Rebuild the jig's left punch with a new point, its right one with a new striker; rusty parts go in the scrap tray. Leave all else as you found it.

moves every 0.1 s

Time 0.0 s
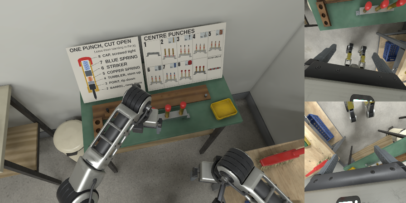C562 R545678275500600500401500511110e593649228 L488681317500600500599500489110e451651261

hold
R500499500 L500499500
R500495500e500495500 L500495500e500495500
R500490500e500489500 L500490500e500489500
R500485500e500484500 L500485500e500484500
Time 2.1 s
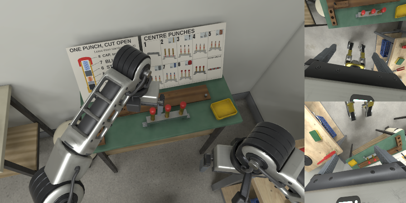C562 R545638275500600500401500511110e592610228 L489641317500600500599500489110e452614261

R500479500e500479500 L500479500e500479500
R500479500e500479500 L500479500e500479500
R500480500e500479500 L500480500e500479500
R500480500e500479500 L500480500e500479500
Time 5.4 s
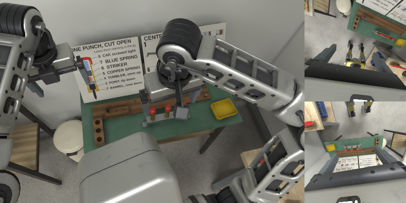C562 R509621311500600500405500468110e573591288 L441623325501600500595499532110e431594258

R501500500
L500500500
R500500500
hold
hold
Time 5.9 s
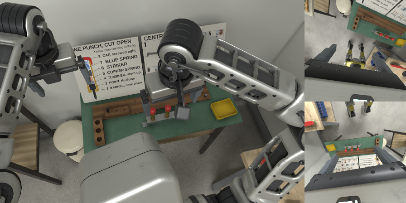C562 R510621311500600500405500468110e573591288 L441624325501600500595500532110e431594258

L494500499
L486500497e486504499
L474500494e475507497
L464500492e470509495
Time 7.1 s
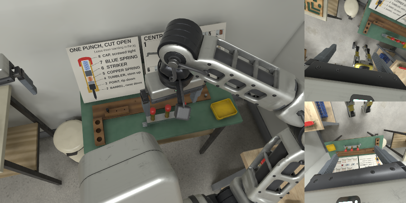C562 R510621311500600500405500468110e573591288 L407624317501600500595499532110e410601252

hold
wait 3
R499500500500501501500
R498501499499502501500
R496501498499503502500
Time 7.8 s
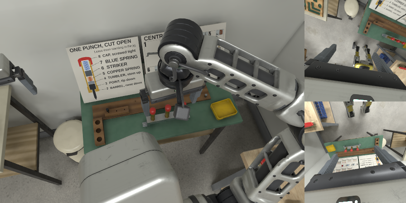C562 R509621310499600499405499470110e573591288 L407624317501600500595500532110e410600252

R494502498498504503500
R492502497497505505500
R491502497497507506500e502504505
R489502496496508506500e502504506
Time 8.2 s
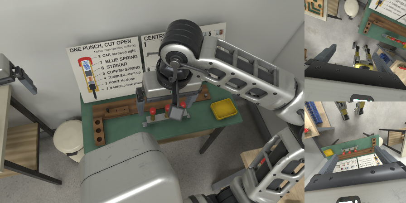C562 R506622309493600496403492477110e574592289 L407624317501600500595500532110e410601252

R487502494495509507500e502504505
R486501493494511508500e503504505
R485501493492513508500e504504506
R483500492490514509500e503504506
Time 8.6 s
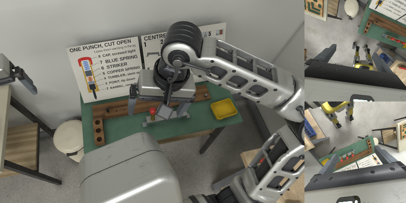C562 R499622306479597488402478497110e575594292 L407623317501600500595500532110e410601252

R482498491489515509500e504505506
R482497490487516509500e504507507
R481496489485517509500e505507508
R480493488484518509500e505507508
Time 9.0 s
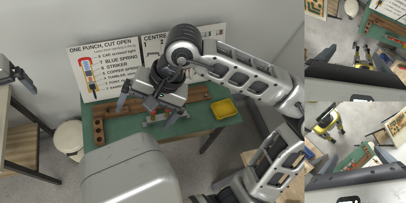C562 R491621301462589476409469527110e577596295 L407623317501600500595500532110e410601252

R480491488481520509500e506507508
R481489488478521508500e507509508
R481486488476521507500e506509508
R482483489474521507500e506509508
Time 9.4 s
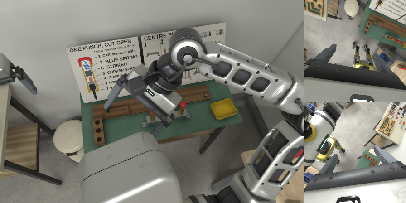C562 R483615296444574463426475563110e579600298 L407624317501600500595500532110e410601252

R483481490471521506500e507510508
R484478491468521505500e507511509
R485475493465520504500e507511509
R487474495462520503500e507511508
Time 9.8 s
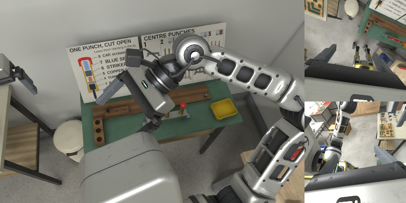C562 R476606292427549453451509586110e581604302 L407624317501600500595500532110e410601252

R489472498460519501500e508512508
R492470501458517500500e507513508
R494469504455516500500e508513507
R496469508453514499500e509513507
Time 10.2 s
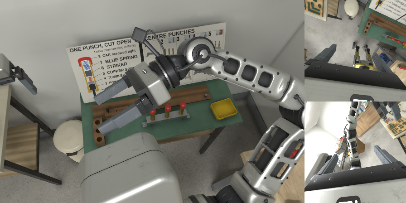C562 R473593293414518452473564572110e585609305 L407624317501600500595500532110e410601252

R498469512451512499500e508513507
R500471516449510498500e508514506
R503473520448508498500e509514506
R505474523447506498500e509514506
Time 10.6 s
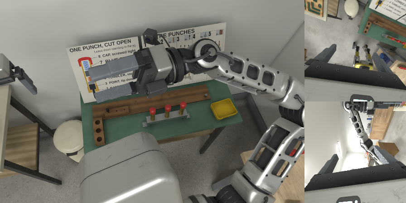C562 R473580301408488462483598510110e588615307 L407624317501600500595500532110e410601252

R507478526446504499500e509514505
R509482530445502500500e509515504
R510486532444500501500e508514503
R511490534444499502500e508514503
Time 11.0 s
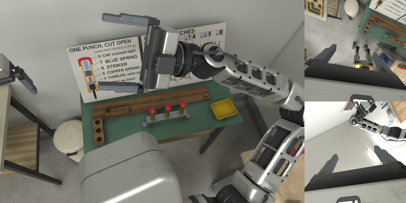C562 R477573314407466485484574435110e592621309 L407624317501600500595500532110e410601252

R512494535445498502500e508514503
R514499536445497504500
R515503537444496506500
R516508538444497508500
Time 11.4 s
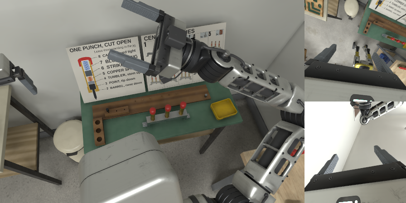C562 R483573330409460513486500401110e595626310 L407624317501600500595500532110e410600252

R518510540444498510500e508513500
R521514544442500512500e508508497
R525517546439502514500e508506496
R529523546438505516500e507506497
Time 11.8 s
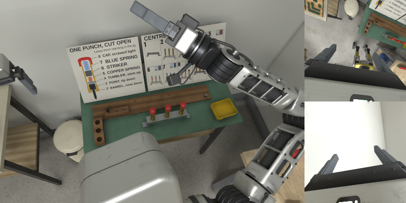C562 R492580349416471547493421439110e599631309 L407624317501600500595499532110e410601252

R531528542439507516500
R530533532441508515500
R528537521444508514500
R526539510446508512500
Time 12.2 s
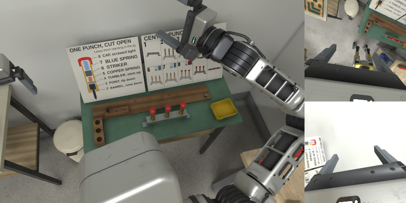C562 R504595361426507567511403522110e602632308 L407624317501600500595500532110e410600252

R525540500448509510500
R523540491451509508500
R519541486454509506500
R514543484457508501500
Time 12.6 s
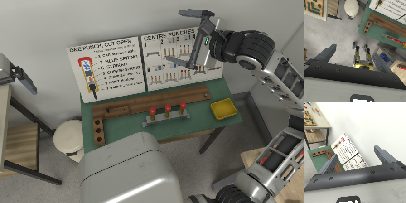C562 R514612357432546557526443578110e603633306 L407624317501600500595499532110e410600252

R507551487461507494500
R496564495467504485500e481502518
R486572505475500479500e471505526
R481571510483496477500e467507527
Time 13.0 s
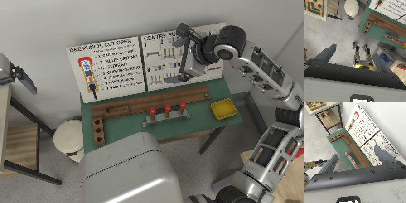C562 R511640356449580531520476595110e596634313 L407624317501600500595500532110e410601252

R481565509489494479500e468509524
R483560505492493481500e470511521
R486556501492492482500e472513518
R488552499493492484500e472513516
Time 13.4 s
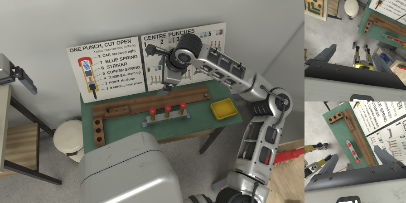C562 R505663358469594517506484599110e583639322 L407623317500600500595500532110e410600252

R490547497494493486500e475513513
R492542495494494487500e479514510
R493536494495494489500e479513509
R494531494496494490500e482513507
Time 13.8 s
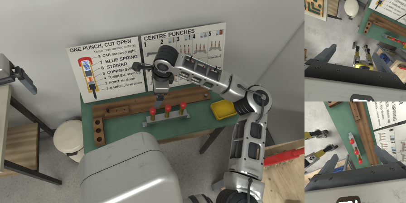C562 R501681356487599506493493600110e573645326 L407624317501600500595500532110e410601252

R496526494496495492500
R497522494497496494500
R497518495498497495500
R498513496498498496500
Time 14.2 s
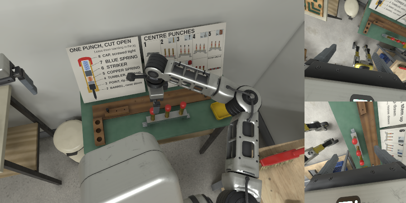C562 R499691353497600501486498599110e568648328 L407624317501600500595500532110e410601252

R499508498498499497500
R499504499
hold
hold
hold
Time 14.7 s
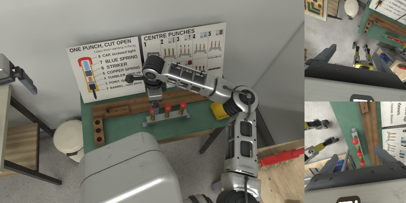C562 R499693353500600500485500599110e566649329 L407624317501600500595500532110e410601252

R500507500500499500460
R500517500500499500460
R500531500500500500460
R499539501
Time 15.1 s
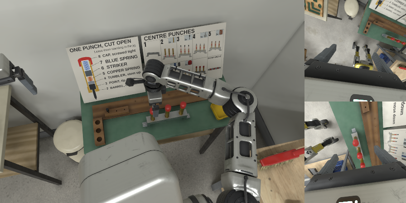C562 R499701353500600500485500599110e566653329 L407624317501600500595500532110e410601252

R499536501
R499526500501499501460
R499513500501499501474
R500504500 L500500500
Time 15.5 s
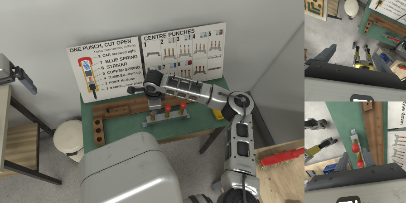C562 R499712353500600500484500599044e567658329 L407624317501600500595500532110e410601252

R500500500
hold
R500501500500500500494
R500505500
R499511500
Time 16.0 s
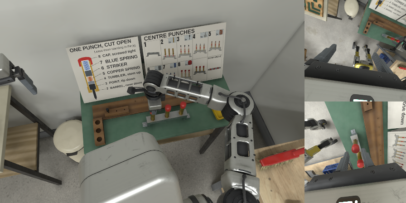C562 R499713353499600500484500599038e567659329 L407624317501600500595500532110e410601252

R499516500
R500518500
R500514501
R500509501
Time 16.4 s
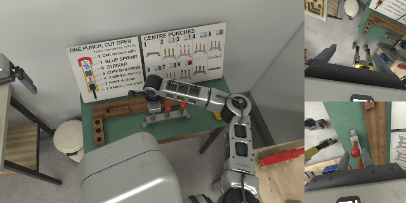C562 R498720353499600500484500599038e567662328 L407624317501600500595500532110e410601252

R500504500
hold
hold
R500500500500500500462
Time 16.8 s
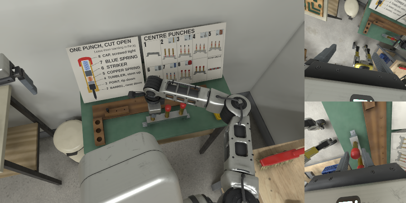C562 R498721353499600500484500599038e567663328 L407624317501600500595500532110e410601252

hold
hold
hold
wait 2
R500500500500477499500
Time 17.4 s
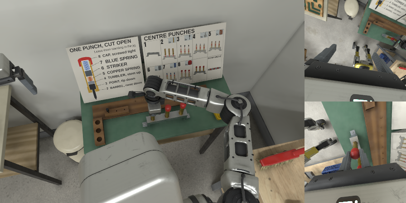C562 R498721353499600500484500599026e567663328 L407624317501600500595500532110e410601252

R500500500500454499500e500496500
R500500500500445500500
R500500499500443500500
R500500499500443500500
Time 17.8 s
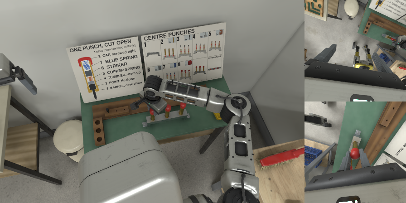C562 R498721353500600500429500570026e566662328 L407624317501600500595500532110e410600252

R500500499500444500500e501497500
R500500499500444500500
R500500499500444500500
R500500499500444499500
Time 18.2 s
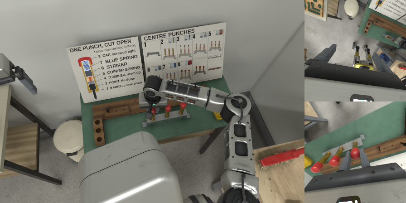C562 R498721353499600501401500483026e566661328 L407624317501600500595500532110e410600252

R500500499500444499500e498495501
R500500500500444500500
R500500500500444500500
R500500500500444499500
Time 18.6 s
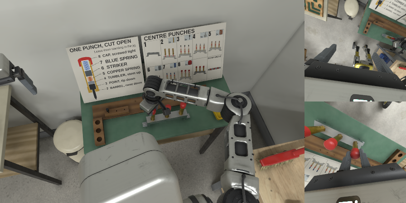C562 R498721353499600501446500416026e566660329 L407624317501600500595499532110e410601252

R500501500500444499500
R501501500500444500500e501497500
R501501500500444500500
R501501500500444500500
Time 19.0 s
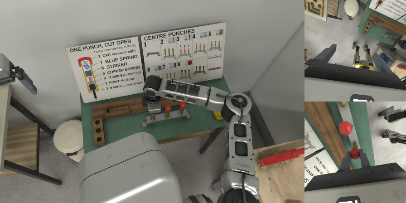C562 R498721353499600500526501403026e566660329 L407624317501600500595500532110e410601252

R500501500500444499500
R500501500500444499500e500496500
R500501500500443500500
R501501500500443500500
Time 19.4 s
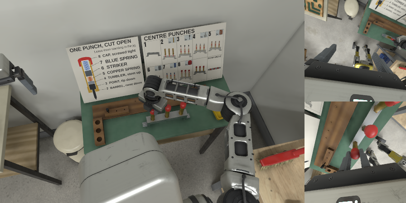C562 R498721353500600500584500445026e566659329 L407624317501600500595499532110e410601252

R501501500500444500500
R500501500500444500500
R500501500500444500500e500498500
R500501500500444500500
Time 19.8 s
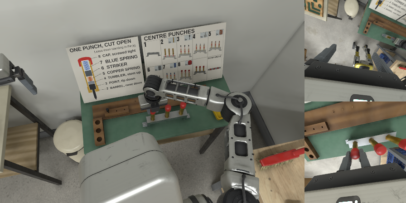C562 R498721353500600500594500535026e566659329 L407624317501600500595500532110e410601252

R500501500500448500511
R500501500500467500500
R500501500500488500500
hold
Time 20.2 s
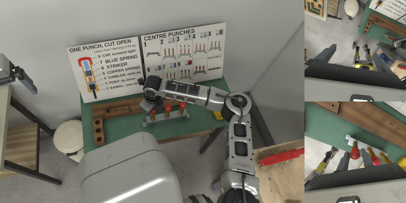C562 R498721353500600500565500576037e566659329 L407624317501600500595500532110e410601252

hold
hold
hold
R499499500500504500500
R499499500500523500500e500497500
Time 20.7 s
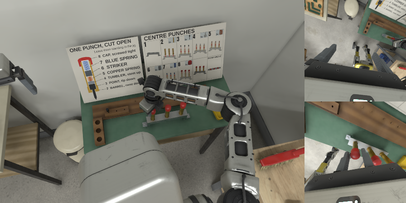C562 R498721353500600500570500572037e566659329 L407624317501600500595500532110e410601252

R500499500500544500500
R500499500500554500500
R500500500500556500500
R500500500500556500500e500499500
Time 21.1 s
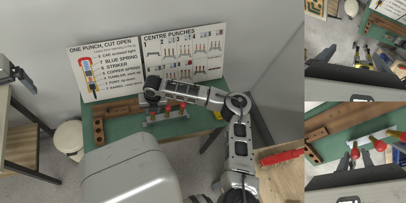C562 R498721353500600500600500501037e566660329 L407624317501600500595500532110e410601252

R500500500500556500500
R500500500500556500500
R500501500500556500500e500500500
R500500500500556500500
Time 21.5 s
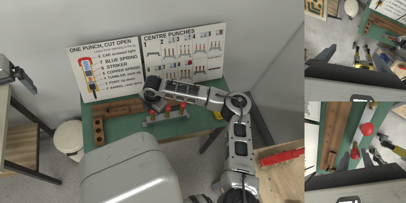C562 R498721353500600500568500427037e566659329 L407624317501600500595499532110e410600252

R500499500500556500500
R500500500500556500500
R500501500500556500500e500499500
R500500500500556501500
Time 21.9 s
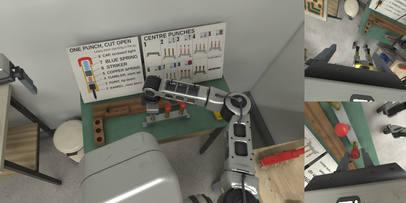C562 R498721353500600501491501400037e566660329 L407624317501600500595500532110e410601252

R500499500500556501500
R501500500499556500500
R500501500499556500500e499501500
R499500500500556500500
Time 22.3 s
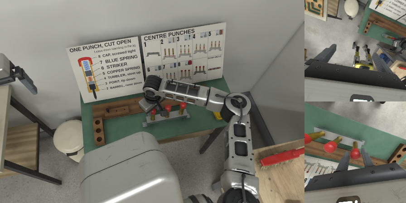C562 R498721353500600500427500432037e566661329 L407624317501600500595500532110e410601252

R500500500500556500500
R500500500500556500500e500501500
R501500500500557500500
R500500500500556501500
